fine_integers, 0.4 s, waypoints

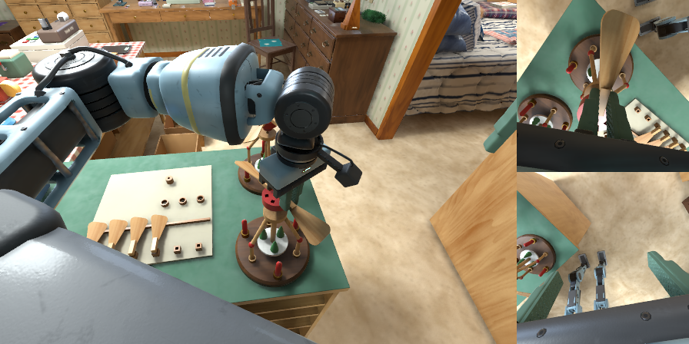R 490 -234 407, 0 0 -100, 0 -100 0, 110. L 405 82 251, 1 1 -100, -85 52 0, 11. Base. Camera 124 31 616, 65 26 -71, 38 -93 0
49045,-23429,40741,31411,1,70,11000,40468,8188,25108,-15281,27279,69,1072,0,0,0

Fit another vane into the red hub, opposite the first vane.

49046,-23443,40738,31412,2,70,11000,40387,7995,24532,-15108,27048,391,2373,-11,1,0
